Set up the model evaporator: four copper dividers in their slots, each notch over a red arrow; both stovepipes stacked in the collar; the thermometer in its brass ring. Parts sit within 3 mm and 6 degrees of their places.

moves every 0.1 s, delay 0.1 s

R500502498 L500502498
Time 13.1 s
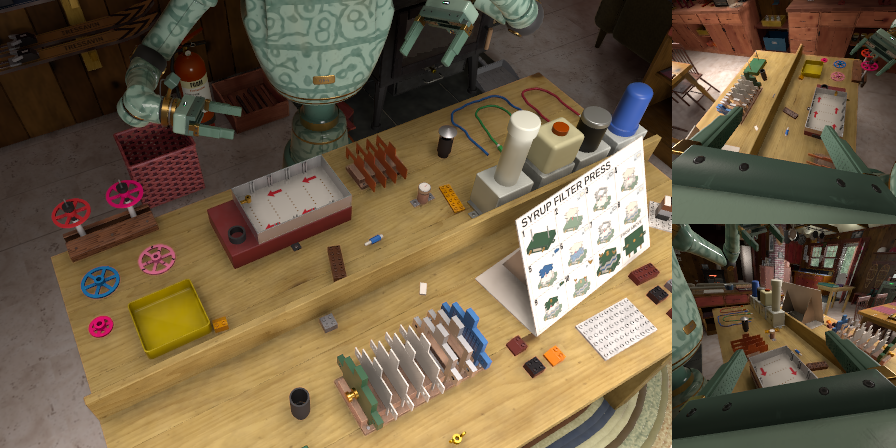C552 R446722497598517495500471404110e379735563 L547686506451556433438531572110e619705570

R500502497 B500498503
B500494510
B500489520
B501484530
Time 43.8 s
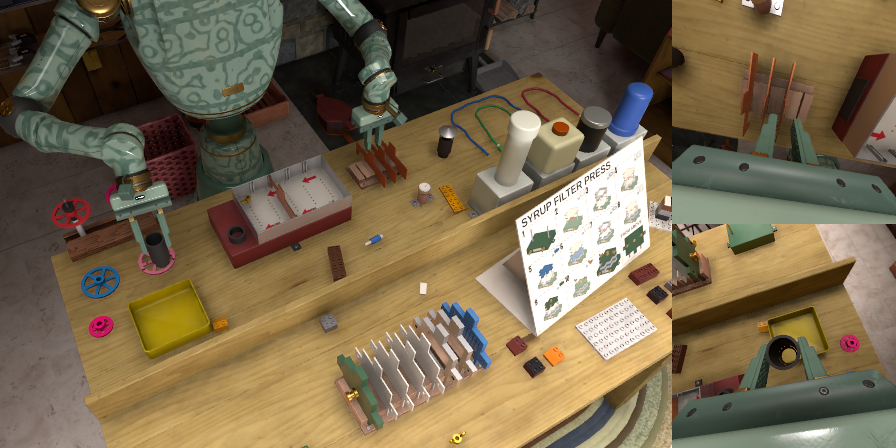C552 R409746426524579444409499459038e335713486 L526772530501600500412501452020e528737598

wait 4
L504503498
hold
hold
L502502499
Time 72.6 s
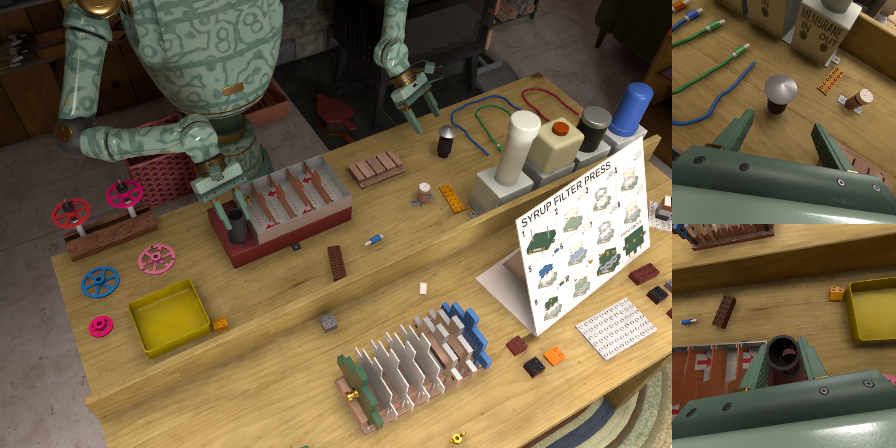C552 R446763457538579452421501439038e357730490 L568775555554573458437501422080e544700639

hold
R503502499 L503502498
R504502500
L503502498
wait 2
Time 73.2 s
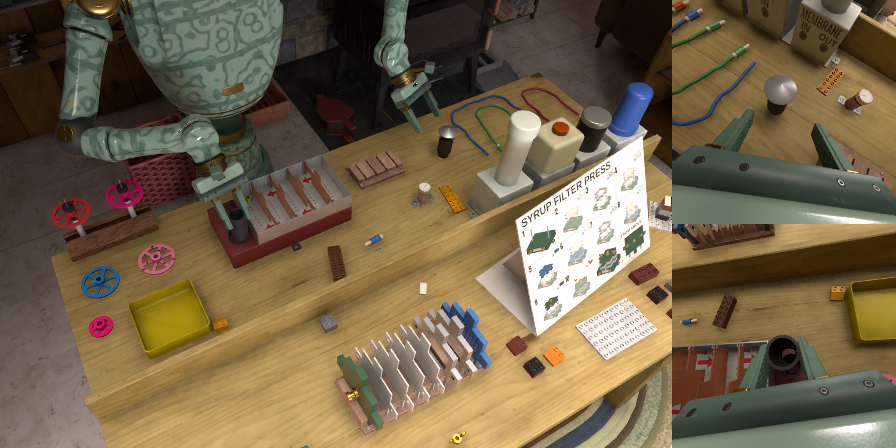C552 R447763457538579452421501439038e358730490 L568775555553573458437501422080e544700639

R499499503500501501505
R496496507
R495498507499500501500
R497502505
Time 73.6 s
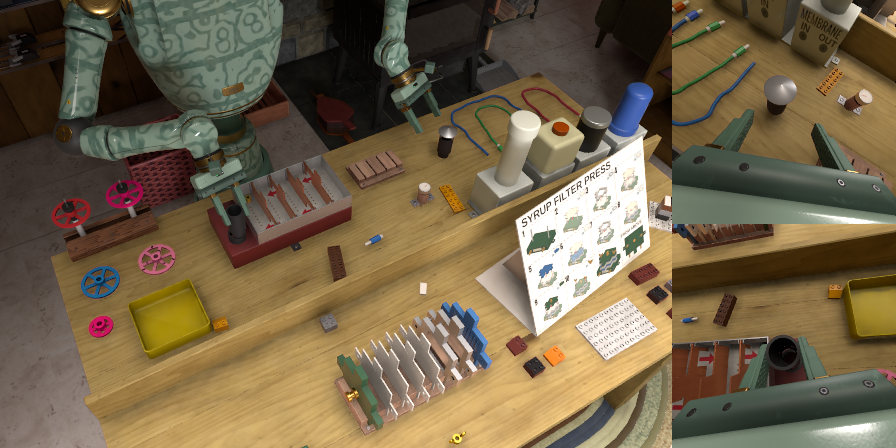C552 R445761460537579451420500440039e356730490 L568775555553573457437501422080e544700639

R499506502500500501500
R501508500 L503503498
R502510499
R502511499
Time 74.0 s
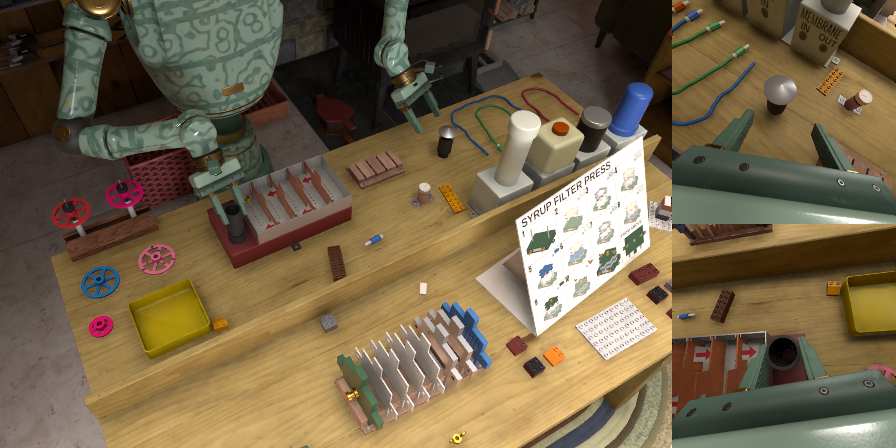C552 R444764460536579451420500440039e356731491 L568775555553573458437501422080e544700639

R502512499
R502513499
R502509499
hold
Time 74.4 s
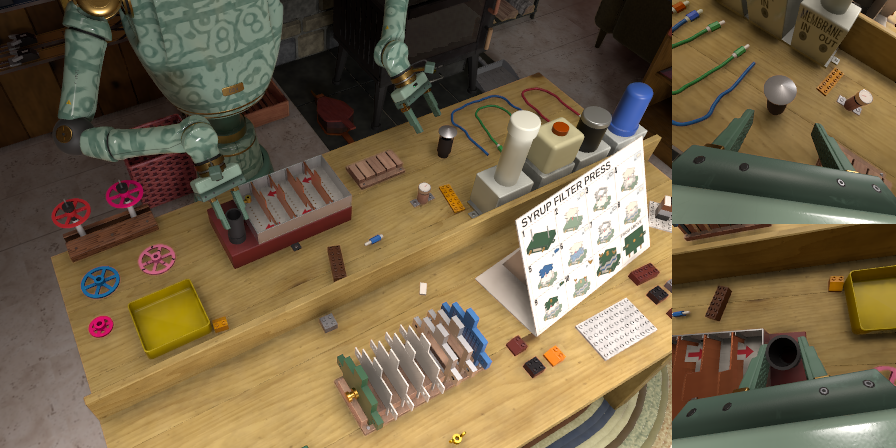C552 R444768460537579451420500440039e356732492 L568775555554573458437501422080e544700639

hold
R501503499501500501523
hold
hold
R495500494498501501500
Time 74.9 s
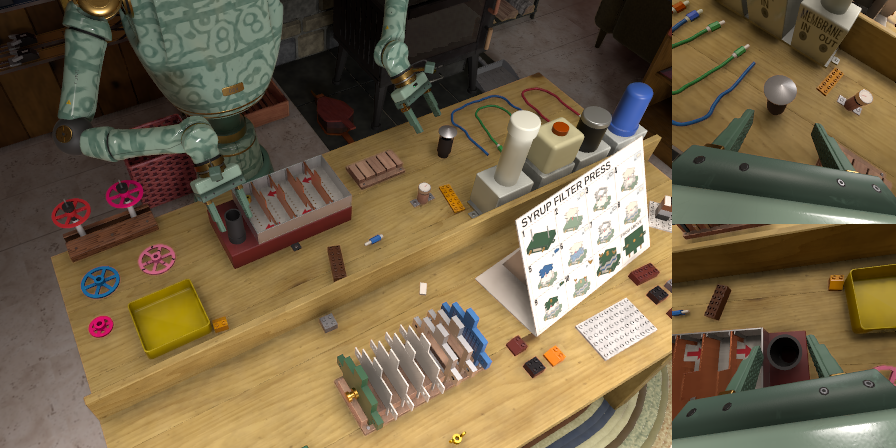C552 R446768460535580451420499440062e356732492 L569775555553573458437501422080e544700639

hold
hold
R504497499 L509507498
R502487502 L516511498
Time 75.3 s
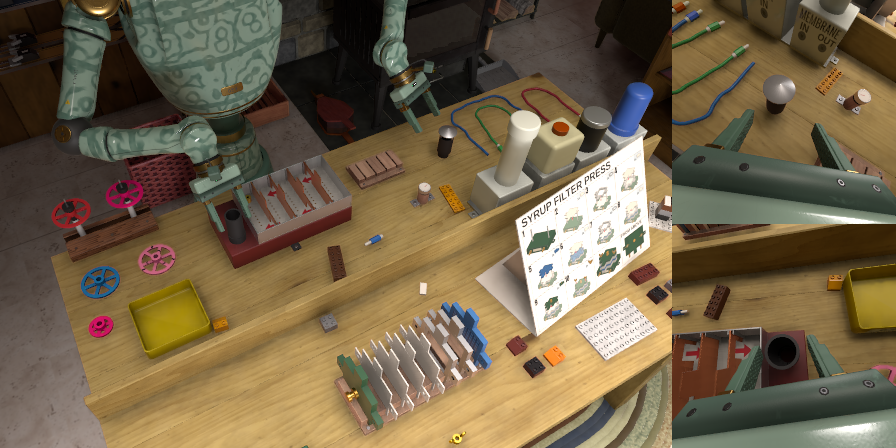C552 R444768460536579451420499440062e356731492 L568775555553573458437501422080e544701639

R498474505 L519515496
R494462506500501500500 L521520492499500500500
R485461499500504500510 L522524489
R470472488500509500500 L521525487
